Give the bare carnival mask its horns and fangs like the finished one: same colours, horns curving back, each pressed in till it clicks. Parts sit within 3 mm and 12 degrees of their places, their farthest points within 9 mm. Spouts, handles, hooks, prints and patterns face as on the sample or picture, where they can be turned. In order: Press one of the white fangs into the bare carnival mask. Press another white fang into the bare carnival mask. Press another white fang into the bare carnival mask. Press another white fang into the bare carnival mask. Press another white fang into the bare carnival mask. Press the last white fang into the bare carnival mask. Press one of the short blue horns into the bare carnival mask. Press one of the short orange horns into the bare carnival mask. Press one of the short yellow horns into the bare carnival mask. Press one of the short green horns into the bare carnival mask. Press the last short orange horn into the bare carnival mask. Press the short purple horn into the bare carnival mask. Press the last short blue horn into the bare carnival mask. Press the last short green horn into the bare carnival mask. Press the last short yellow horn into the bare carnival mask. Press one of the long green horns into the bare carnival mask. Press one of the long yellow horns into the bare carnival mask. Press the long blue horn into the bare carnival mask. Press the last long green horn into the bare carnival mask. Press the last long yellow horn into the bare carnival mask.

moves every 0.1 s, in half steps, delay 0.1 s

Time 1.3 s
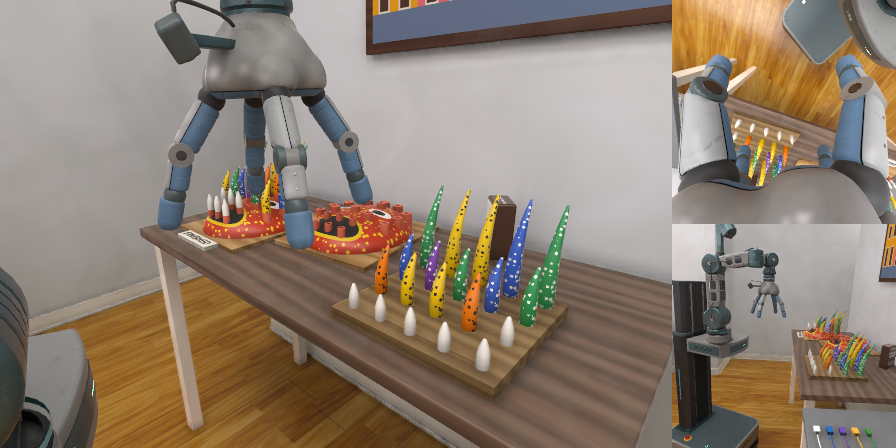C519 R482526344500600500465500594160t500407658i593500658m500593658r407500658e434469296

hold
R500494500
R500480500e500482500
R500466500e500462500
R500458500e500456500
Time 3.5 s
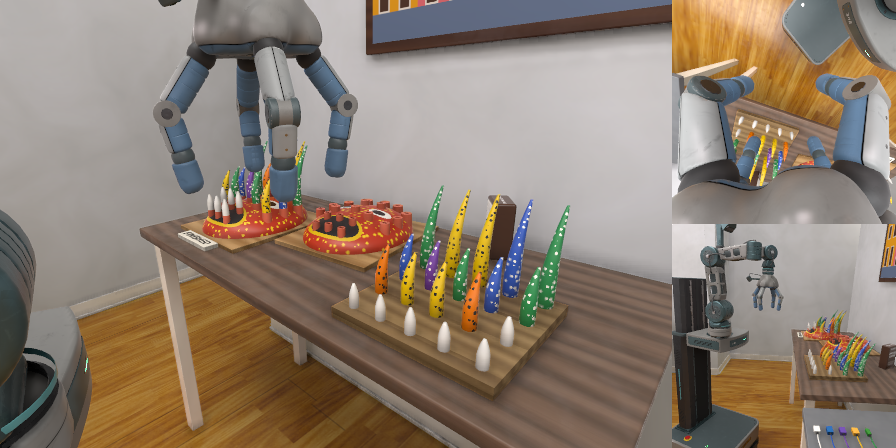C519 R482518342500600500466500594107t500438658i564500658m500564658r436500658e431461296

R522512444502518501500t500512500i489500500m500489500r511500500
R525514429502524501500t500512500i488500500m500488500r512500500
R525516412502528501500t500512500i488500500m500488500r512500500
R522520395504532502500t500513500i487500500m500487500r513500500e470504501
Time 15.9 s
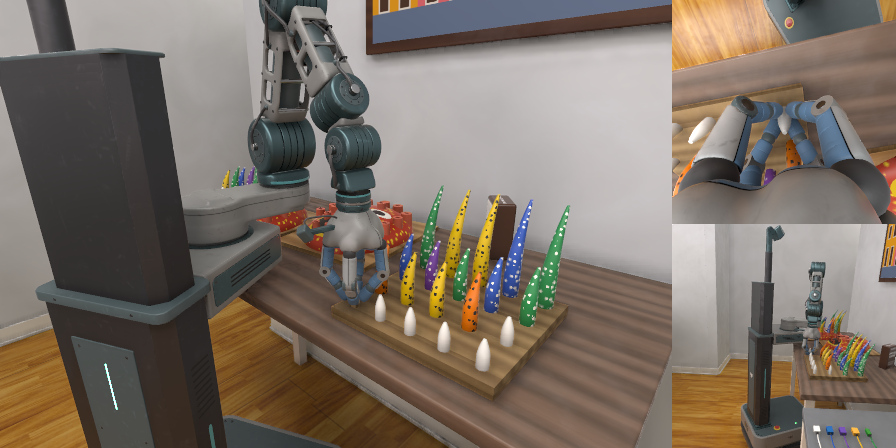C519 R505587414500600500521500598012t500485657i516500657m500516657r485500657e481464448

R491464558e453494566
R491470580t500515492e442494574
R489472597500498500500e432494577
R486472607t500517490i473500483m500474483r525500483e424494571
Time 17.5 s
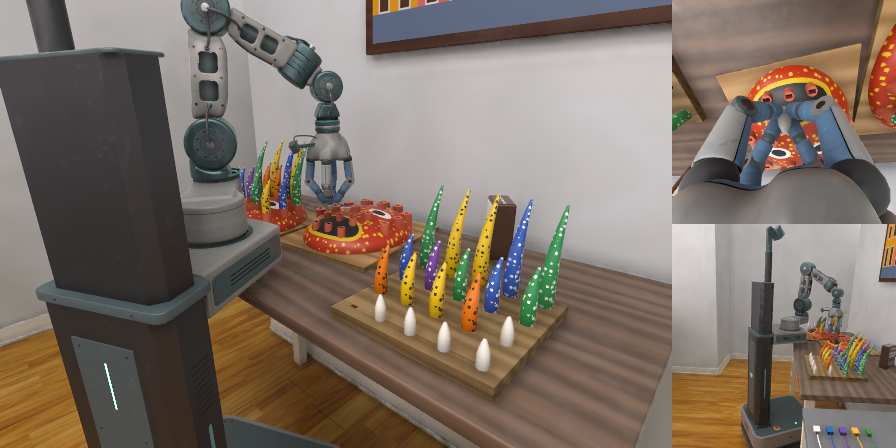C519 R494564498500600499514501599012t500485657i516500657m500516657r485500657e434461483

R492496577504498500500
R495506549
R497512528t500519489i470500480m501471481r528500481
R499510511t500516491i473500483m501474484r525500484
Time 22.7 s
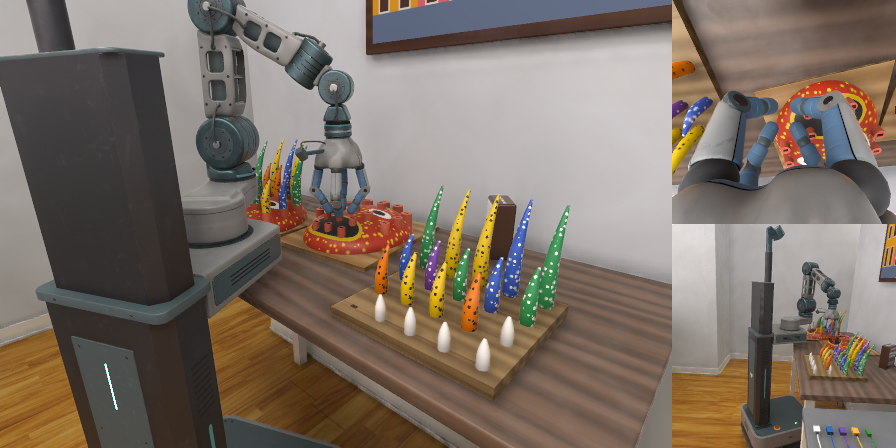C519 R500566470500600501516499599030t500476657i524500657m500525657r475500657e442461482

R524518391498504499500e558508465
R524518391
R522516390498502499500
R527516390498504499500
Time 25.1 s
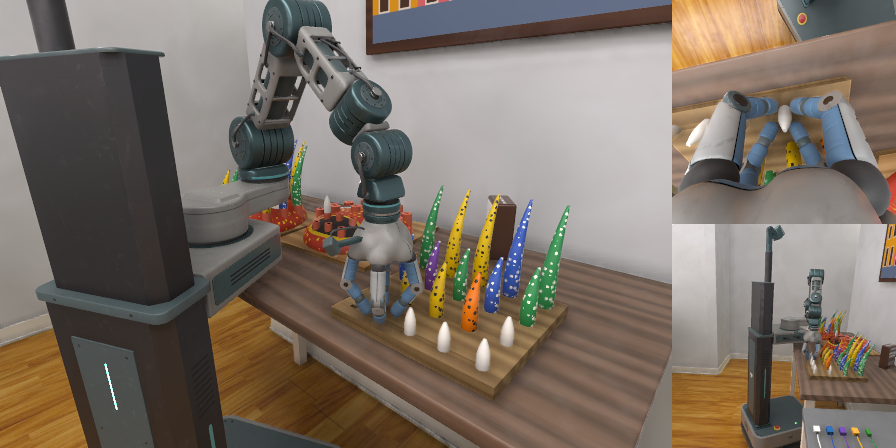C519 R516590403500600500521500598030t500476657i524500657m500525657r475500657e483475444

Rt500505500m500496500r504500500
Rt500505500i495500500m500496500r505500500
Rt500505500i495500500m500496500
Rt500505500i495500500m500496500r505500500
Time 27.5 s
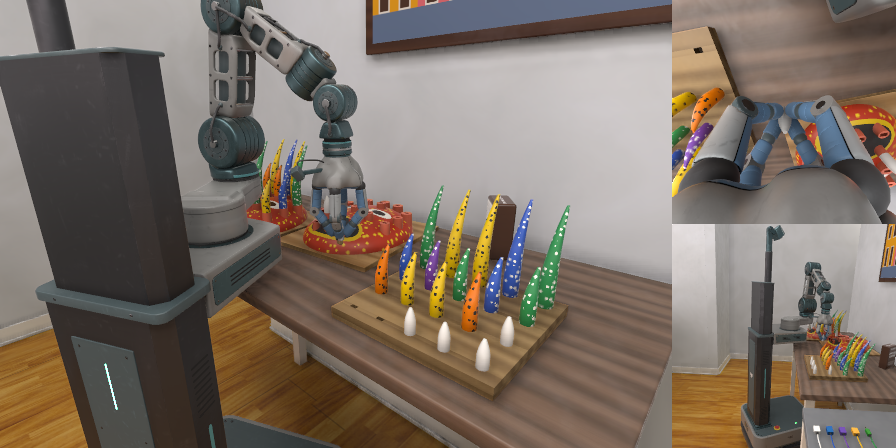C519 R498572458500600500516500599012t500486657i516500657m500516657r485500657e448461479

R470484599
R470482599502498501500
R470482599502496501500
R471486597
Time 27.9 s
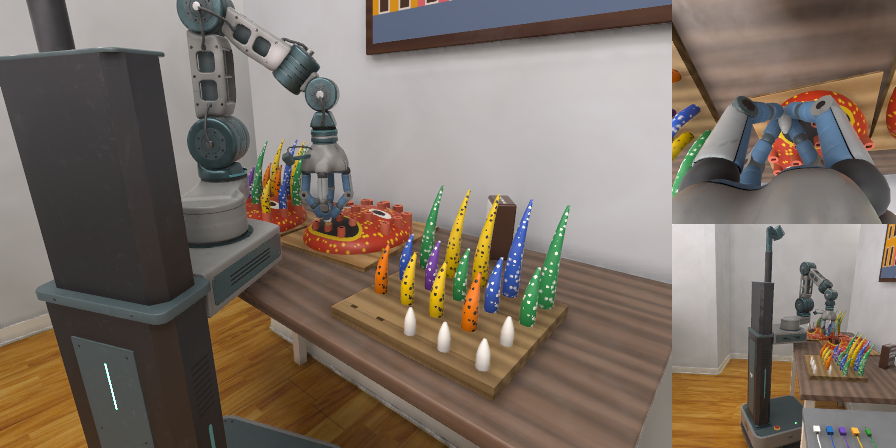C519 R491568479500600500514500599012t500486657i516500657m500516657r485500657e434461482

R473490594m501469479
R476496582504498500500m501469479
R480502566m501468478
R487508543m501468478
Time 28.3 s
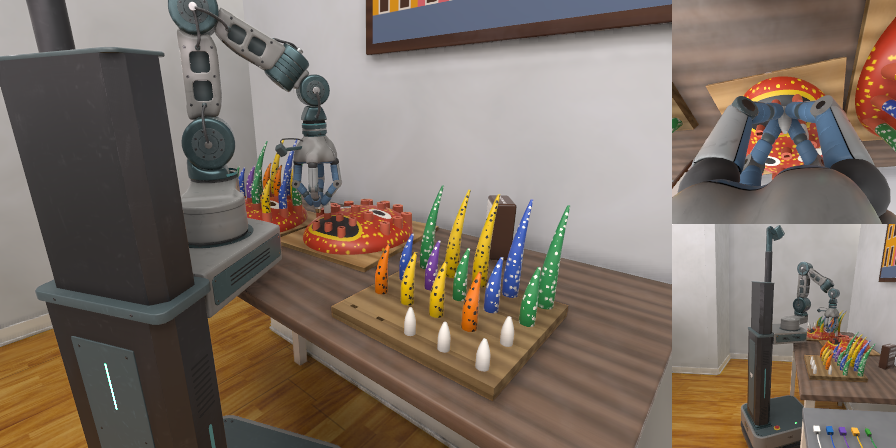C519 R485566498500600501512499599012t500486657i516500657m500516657r485500657e428461482

R494512524t500516491i474500484m501475484r523500485
R499508511t500514493i476500486m501477486r521500487
Rm501477486
Rm501477486
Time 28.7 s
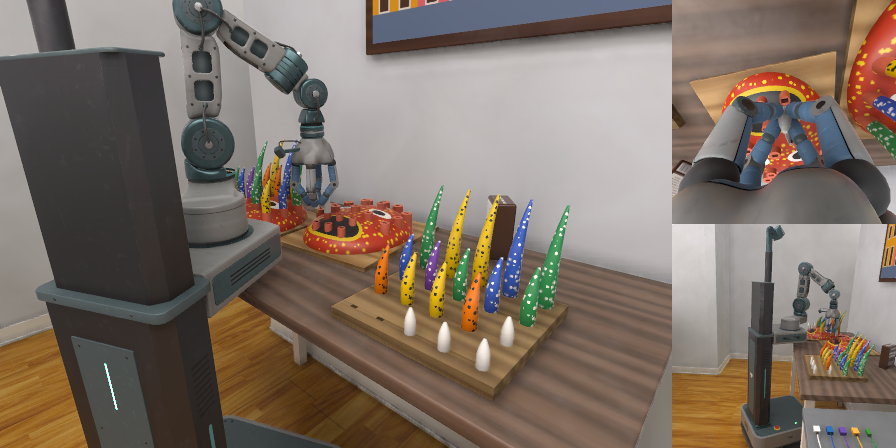C519 R484568503500600501512499599012t500485657i516500657m500517657r485500657e429461483

Rm502477486
Rm502477486
Rm502477486
Rm502477486
Rm502477486
R500502500m502477486
R500510500501500498500m502477486
R498518499m502477486
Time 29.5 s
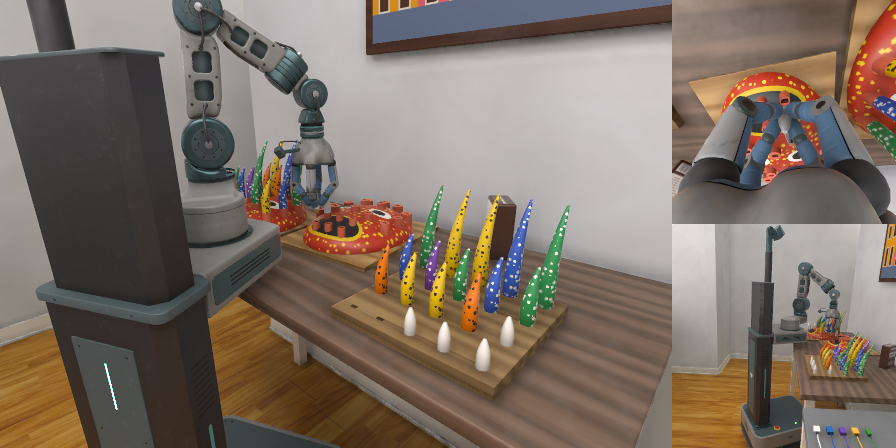C519 R484569503500600502512498599012t500485657i516500657m500517657r485500657e429461483

R498520499502500496500m502477486
R500520500m502477486
R499518502m502477486
R500516500m502477486e504506504
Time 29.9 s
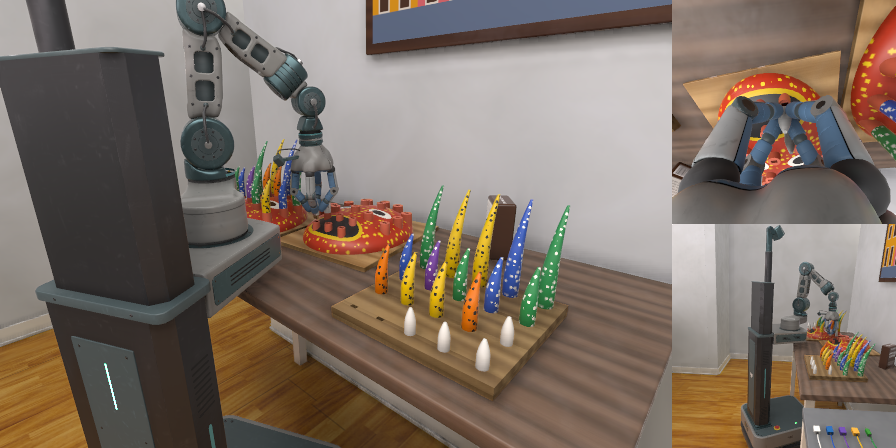C519 R484573503502600503512497599012t500485657i516500657m500517657r485500657e431461483

R500512500i476499486m502477486e505506503
R498512499i476499486m502477486e505502503
R502512501i476499486m502477486e510502503
R502514501i476499486m502477486e507502504
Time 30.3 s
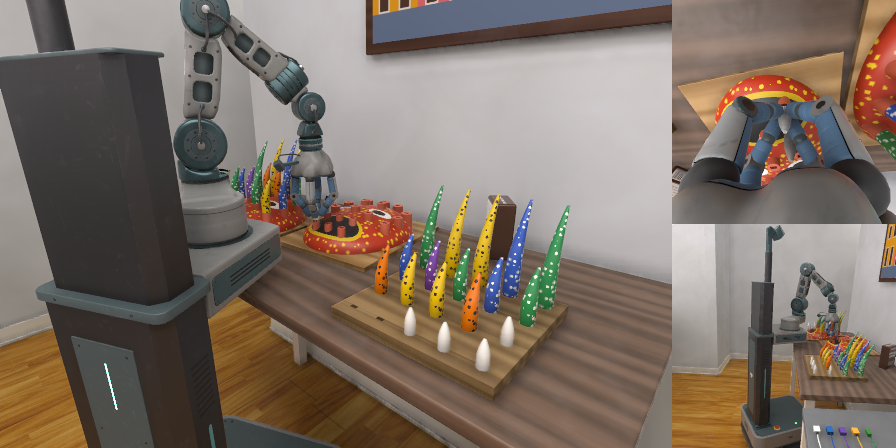C519 R484576503502600502512497599012t500485657i516500657m500517657r485500657e433462484

R500514500i476499486m502477486e510504503
R500516500i476499486m502477486r522499487e507504504
R500520500t501517491i473499483m502474483r525499484e510506503
R500522500t500520489i470500481m500472482r527500482
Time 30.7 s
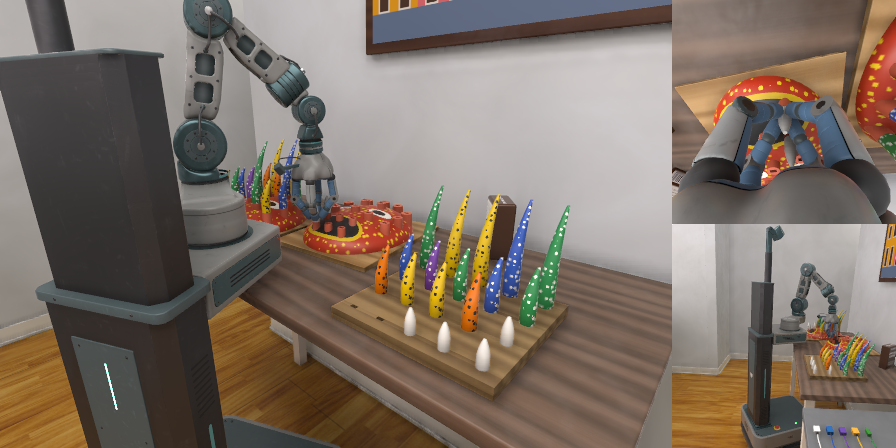C519 R484578503502600503512497599012t500486657i516500657m500516657r485500656e434462484

Rt500522487i467500478m500469479r530500479
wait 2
R500510500
R500500500
R500498500
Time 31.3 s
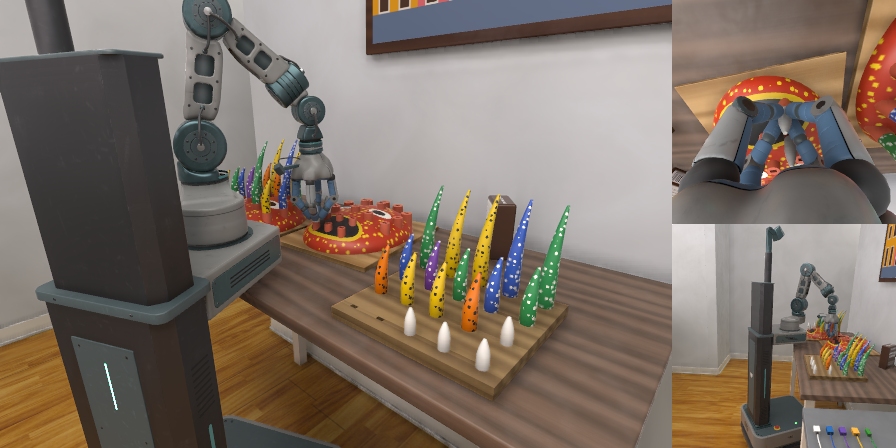C519 R484578503502600503512497599012t500486656i516500657m500516656r485500656e434463484

Rt500517491i475500485m500476486r523500486
R500500500t500506497i491500496m500491496r508500496
Rt500499500i501500500m500501500r499500500
Rt500497500i503500500m500503500r497500500
R500496500t500495500i505500500m500505500r495500500
R502476501499500502500t500492500i507500500m500507500r493500500
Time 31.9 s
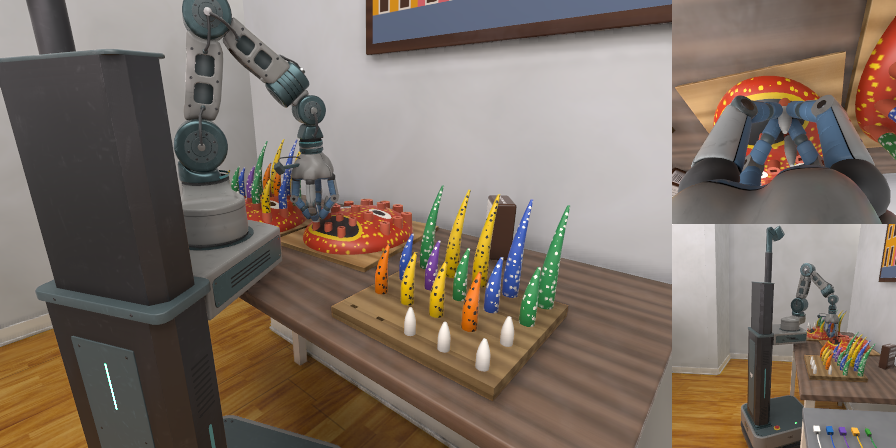C519 R484577503502600502512497599016t500484657i518500658m500519657r483500657e433463484

R503452499496500504500
R503442490i503500500m500502500
R504444475497498501500
R509464442500496500500
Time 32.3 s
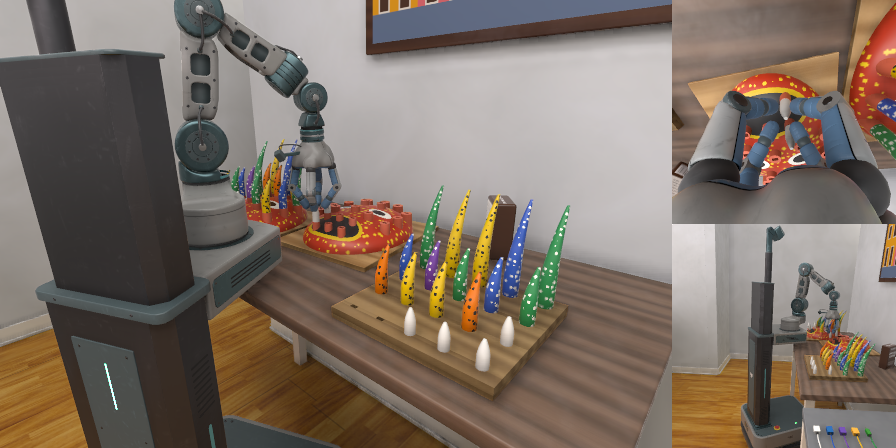C519 R484569502500600501512499599030t500476657i524500658m500525657r476500657e429462483

R517486414500494500500e494494490
R518502397499494502500
R517510392499494502500
R521514392498492499500
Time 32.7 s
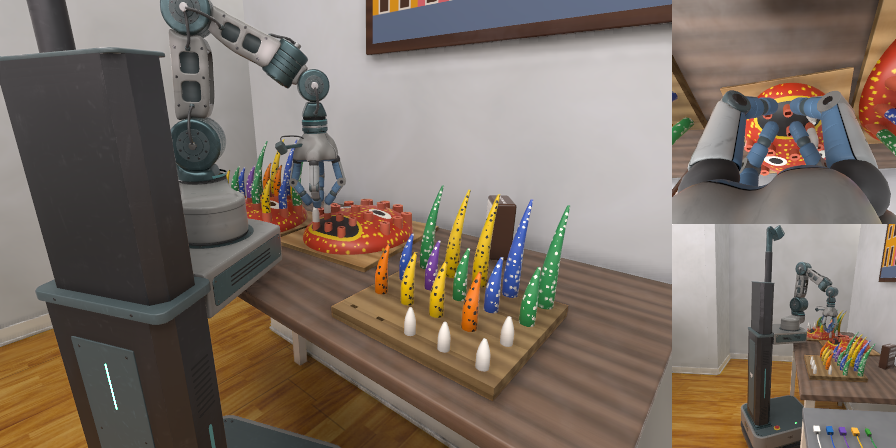C519 R487564486500600501508499600029t500476657i524500657m500524657r476500657e426461481

R521514392498490499500
R521514392498490499500
R527514393498492499500
R532514393497492501500e578502483
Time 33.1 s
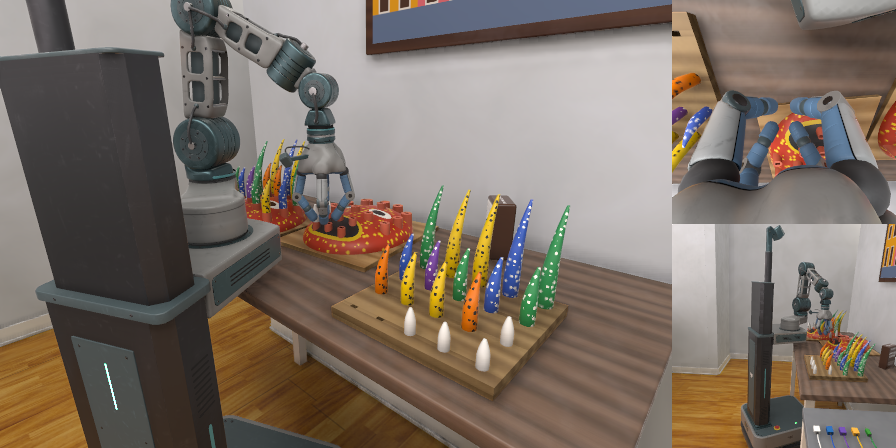C519 R492567463500600501502499600029t500476657i524500657m500524657r476500657e435461479

R536514395497490501500e589502480
R541514397498490499500e585506465
R543512398498490499500e576514451
R544512401500490500500
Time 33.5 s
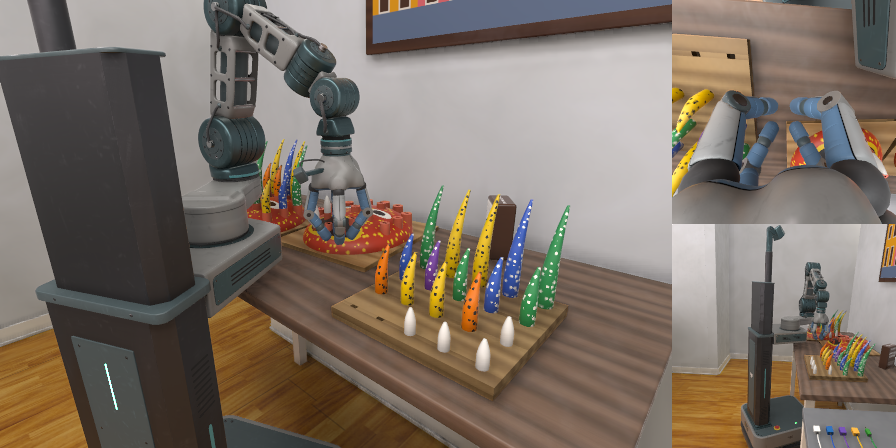C519 R500570440500600501495499600029t500476657i524500657m500524657r476500657e453462474

R549514404500492500500
R553514404498492499500
R555512405498492499500
R556514407498494499500
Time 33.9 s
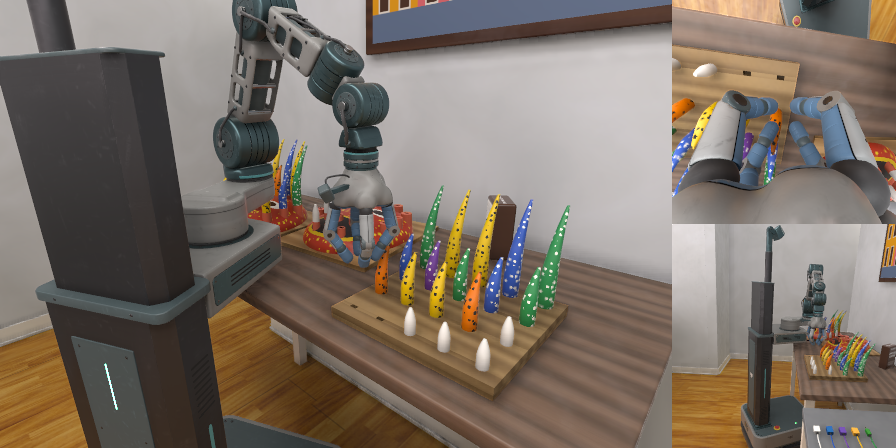C519 R510573418499600501488499599029t500476657i524500657m500524657r476500657e469467460

R557518410498494499500
R554522415
R547528425499498497500
R532536449499498497500
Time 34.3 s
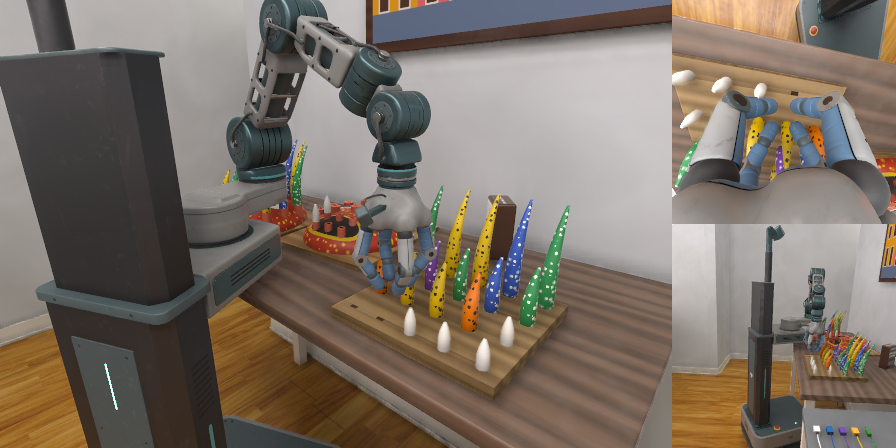C519 R522577399499600501483499599029t500476657i524500657m500524657r476500657e483475446

R516542477
R505542494
R502538501
R500530500
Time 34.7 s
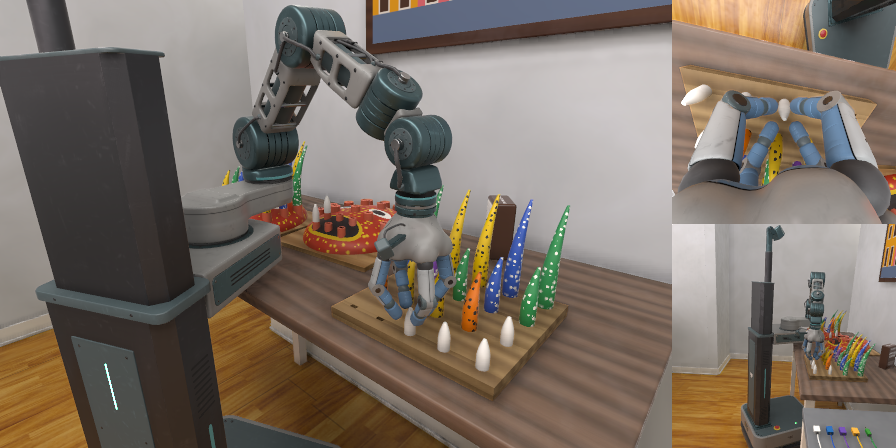C519 R526585391500600501482499598029t500476657i524500657m500524657r476500657e489480438

R500520500
hold
R499502502
hold
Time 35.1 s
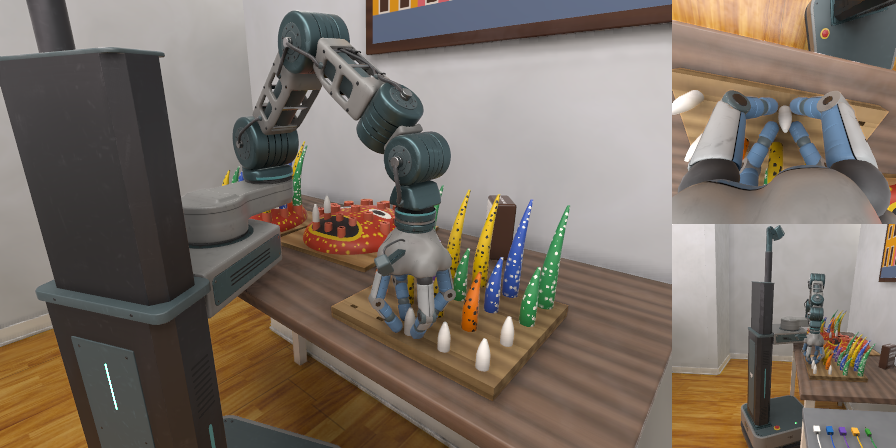C519 R526590391500600501482499598029t500476657i524500657m500524657r476500657e490482436

hold
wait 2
Rt500504500i495500500m500496500r504500500
hold
R497500501t500504500i495500500m500496500
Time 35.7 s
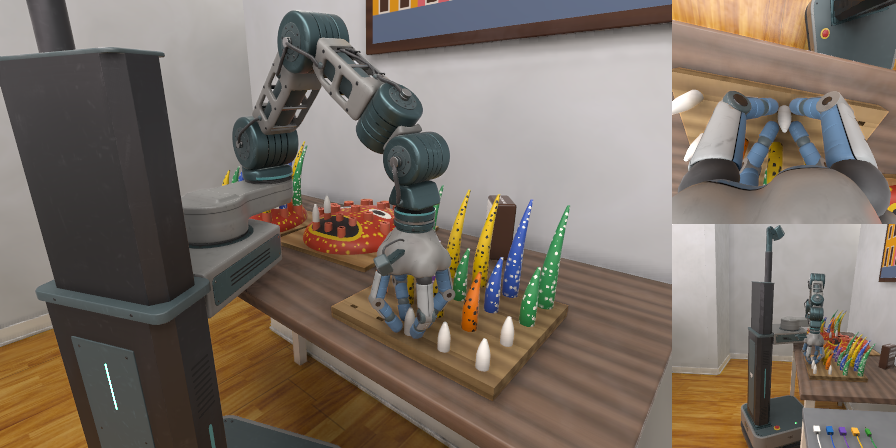C519 R526590392500600500482500598026t500477657i522500658m500522657r477500657e490482437

Rt500504500i495500500m500496500r504500500
R500500500t500504500i495500500m500496500r504500500
Rt500504500i495500500m500496500r504500500
Rt500504500i499500500m500496500r504500500
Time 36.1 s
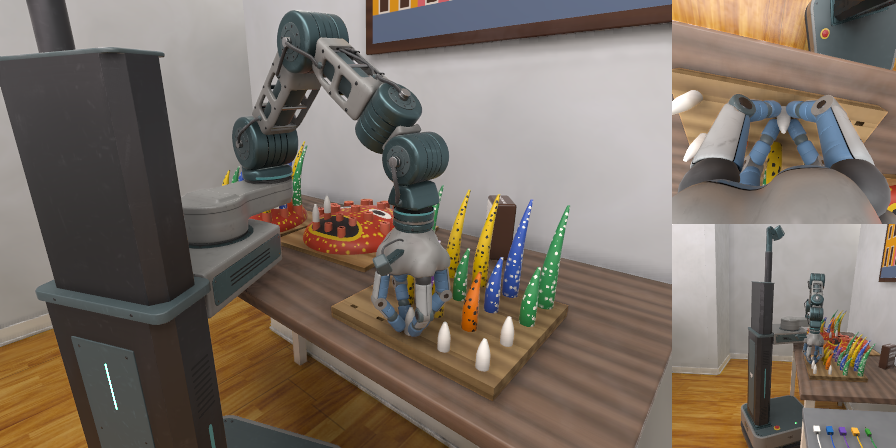C519 R526590392500600500482500598017t500482657i517500658m500518657r482500657e490482437

Rt500503499i493500497m500495498r505500498
Rt500511494i480500489m500482490r518500490
Rt500515490i474500484m500476485r523500485
R500496500t500515491i476500485m500478486r522500486
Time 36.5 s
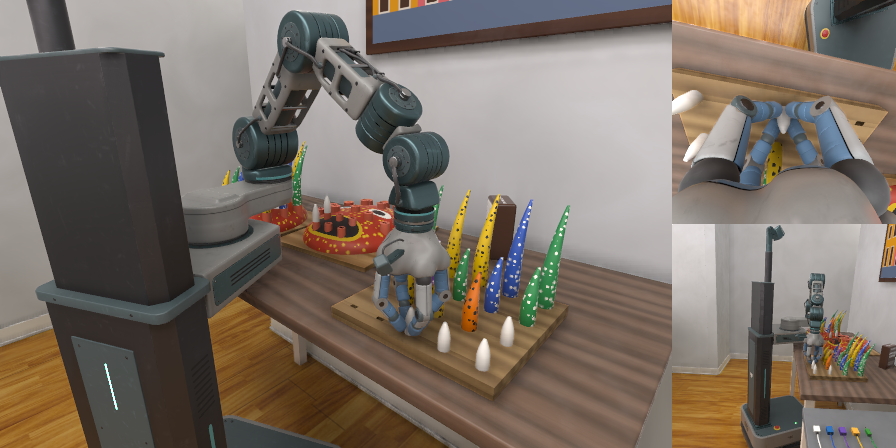C519 R526590392500600500483500598013t500484657i516500658m500516657r484500657e490482437

R499478502t500514492
R497462505
R486462524
R473468549
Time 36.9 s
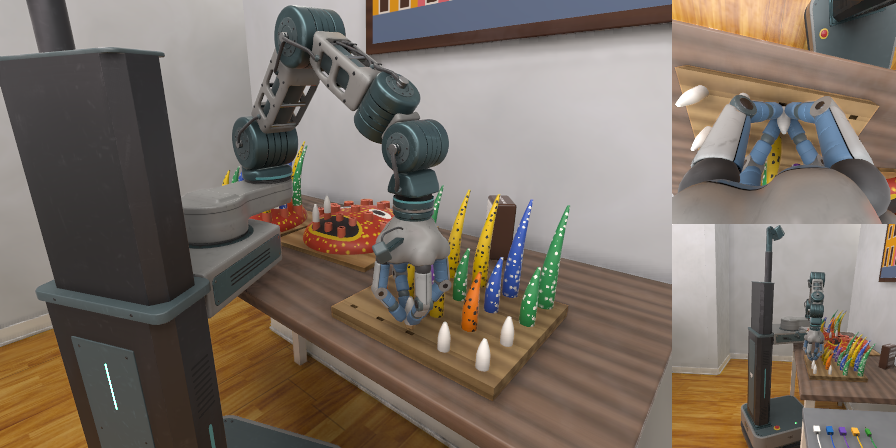C519 R526585393500600500482500598012t500484656i515500657m500516656r484500656e489480438

R459472571
R452476586500498500500
R448478593i475500484m500477486r523500486
R448480595499498502500t500516491i472500482m500474484r526500484
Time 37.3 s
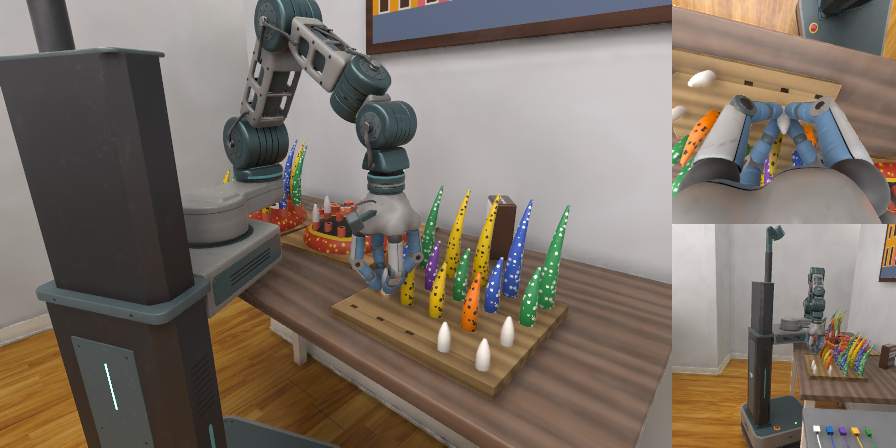C519 R517579409501600500482500598012t500484656i515500657m500516656r484500656e479472450

R448482597501496503500t500518489i469500479m500471481r529500481
R452482599t500519489i468500478m500470480r530500480
R456482599502498501500
R460482601502496501500
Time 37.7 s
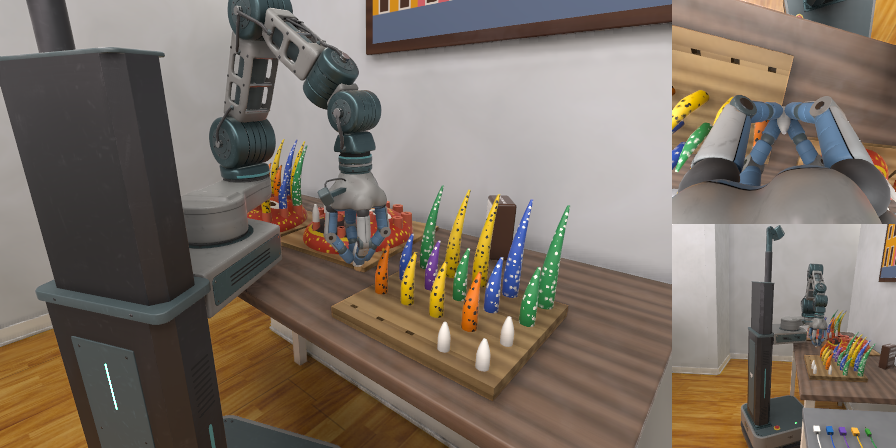C519 R506575430500600500480500598012t500485656i515500657m500515656r484500656e464465465

R465480601
R470480604502496501500
R475482606
R480482606501496503500
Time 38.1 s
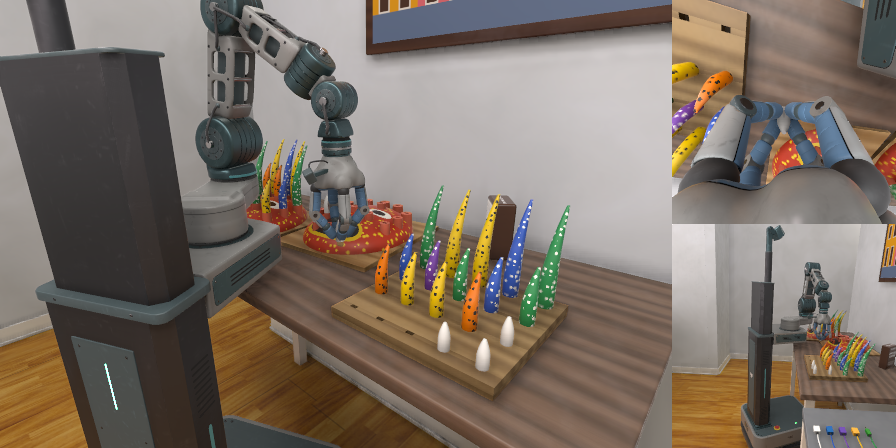C519 R498571452501600500477500597012t500485656i515500657m500515656r484500656e449462477

R484482606
R486484607502498501500
R488486608503498499500
R490488605503496499500
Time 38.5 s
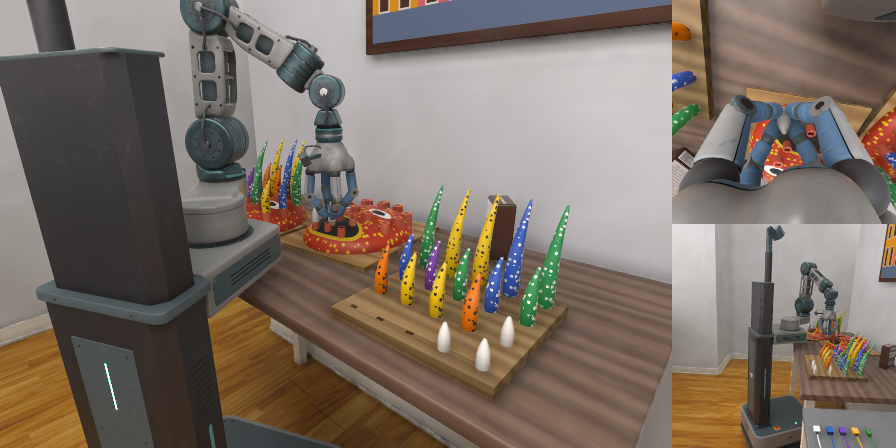C519 R494567475500600500476500597012t500485656i515500657m500515656r484500656e436461482

R492494590
R494500573504500502500
R497508550504500500500
R497514528t500517491i471500481m500473482r527500483
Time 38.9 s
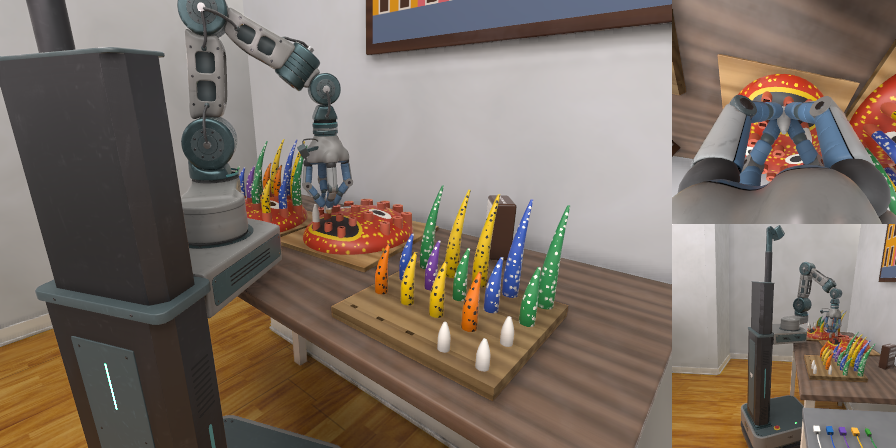C519 R492566494500600501474499597012t500485656i515500657m500515656r484500656e433461483

Rt500515492i474500483m500476484r524500485
R501502503t500513494i477500486m500479487r521500488
Rt500513493
hold
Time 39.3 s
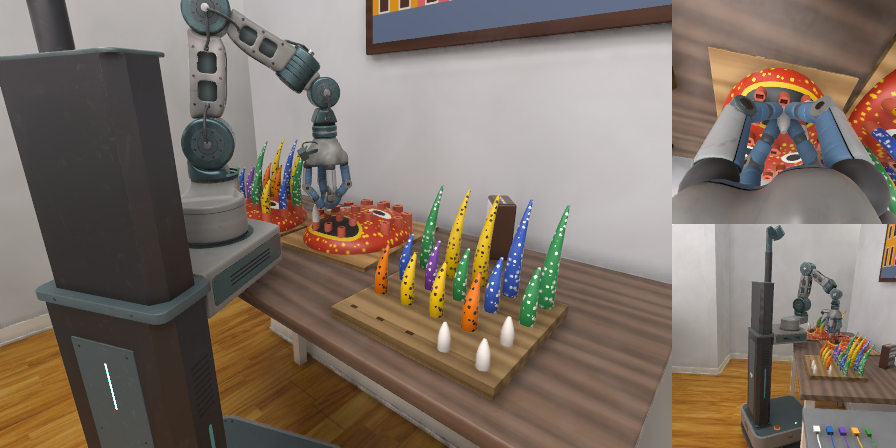C519 R492568496500600502474499597012t500484656i515500657m500516656r484500656e434461483

R500500500
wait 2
R500508500501500498500
R498518499
R497522501502502496500
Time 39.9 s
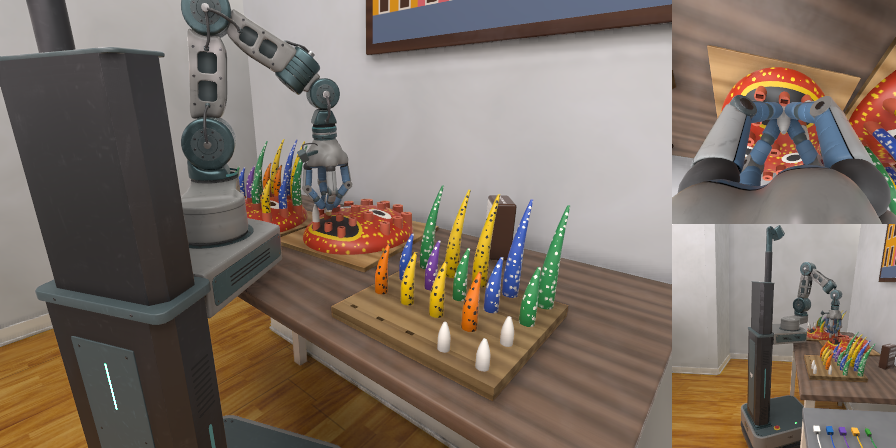C519 R492569496501600502474498597012t500484656i515500657m500516656r484500656e434461483

R499520502
R500516500
R501514498
R501514498
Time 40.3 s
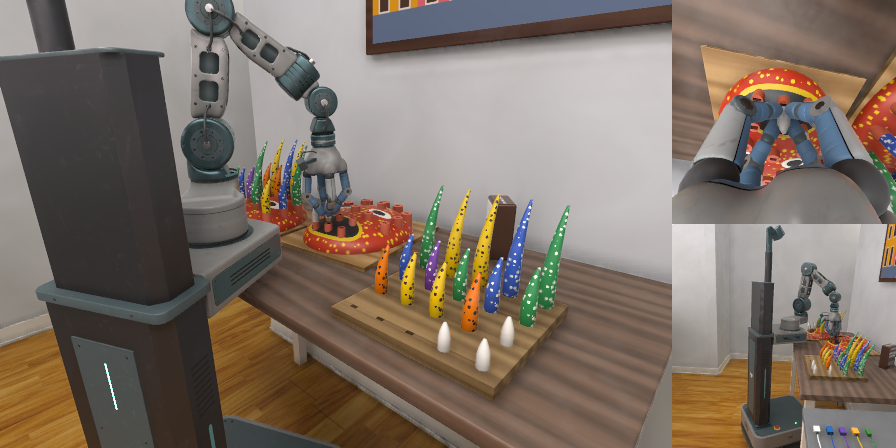C519 R492573496502600503475498597012t500484656i515500657m500516656r484500656e436461484

R500512500
R500512500
R500514500
R500514500
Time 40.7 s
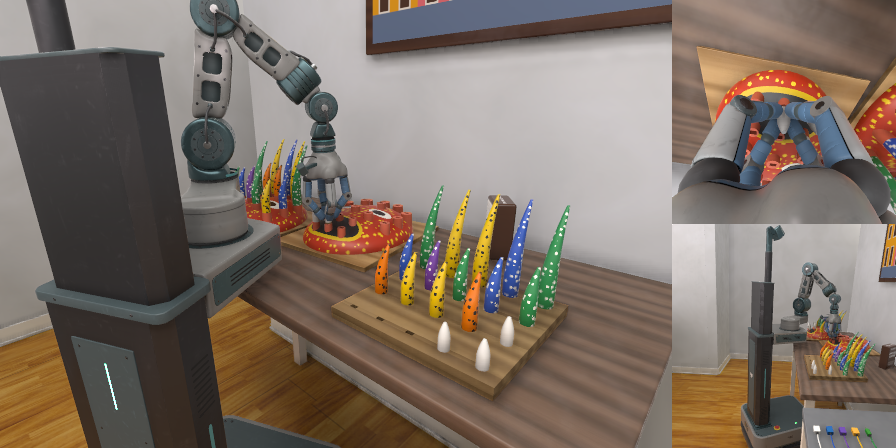C519 R492576496502600503475498597012t500484656i515500657m500516656r484500656e439462484

R500514500
R500518500t500515492i473500483m501475485r524500485
R500520500t500517490i470500480m501472482r527500482
R500520500t500520488i468500478m500470480r530500480
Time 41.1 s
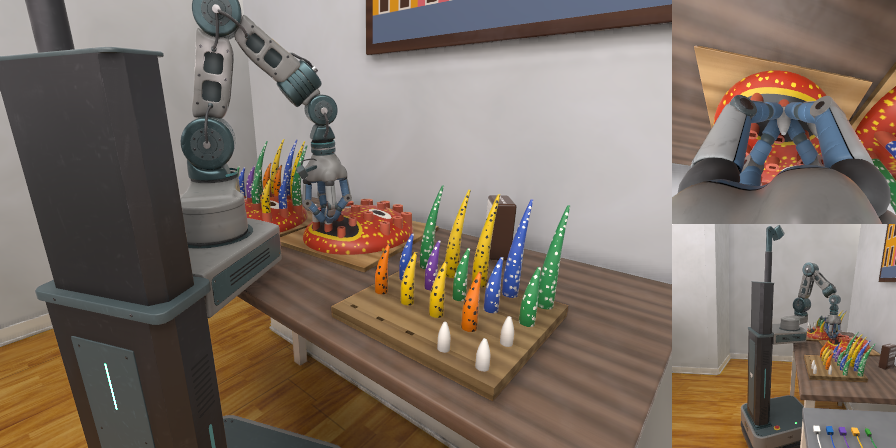C519 R492577496503600503475498597012t500485656i515500657m500515656r484500656e440462484

R500520500498500499500
hold
Rt500519489
R500518500
R500510500
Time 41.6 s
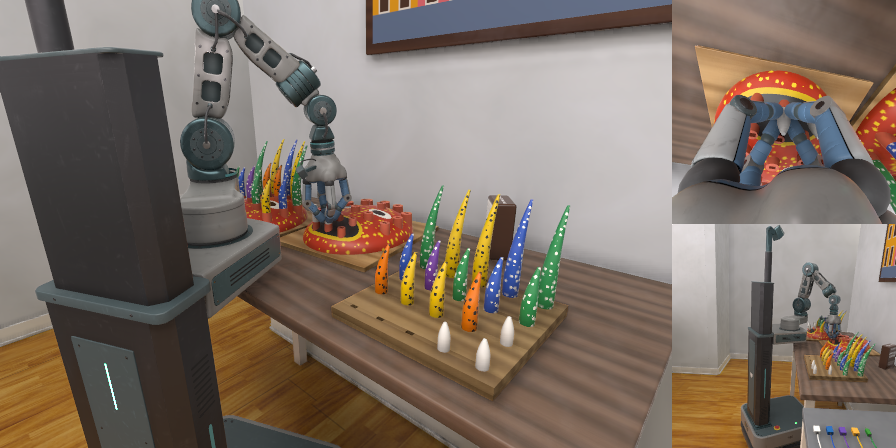C519 R492577496503600502475498597012t500485656i515500657m500515656r484500656e439462484

R500500500
R500498500
Rt500515492i475500485m500477486r523500486
R500500500t500505498i491500496m500492496r508500496
Rt500499500i501500500m500501500r499500500
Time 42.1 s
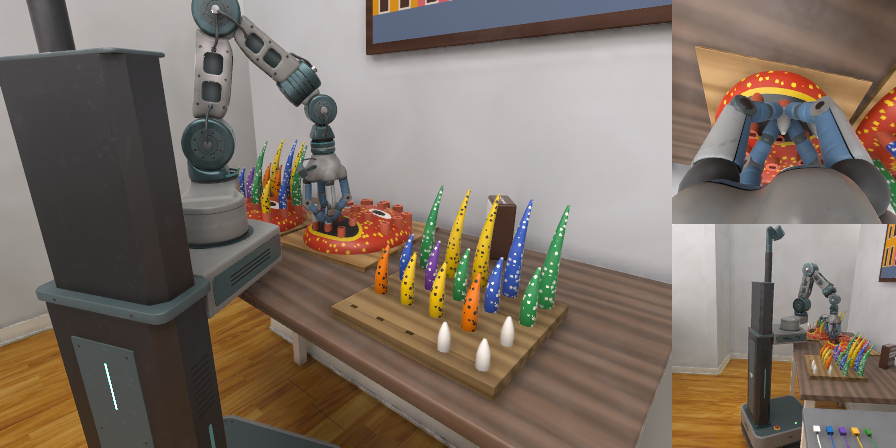C519 R492577496503600502475499597012t500484656i515500657m500516656r484500656e439462484

Rt500497500i503500500m500503500r497500500
R500496500t500495500i505500500m500505500r495500500
R500476500498500504500t500493500i508500500m500506500r494500500
R503456499496500507500t500495501
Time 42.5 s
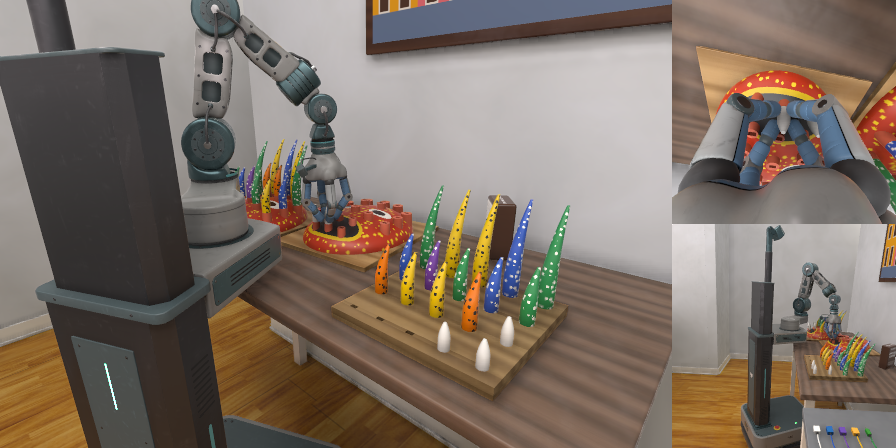C519 R492576496502600502475499597021t500480656i519500657m500520657r480500657e439462484

R504444493m500503501r497500501
R504444479499502502500m500502501
R508462448500506500500
R516484420500508500500
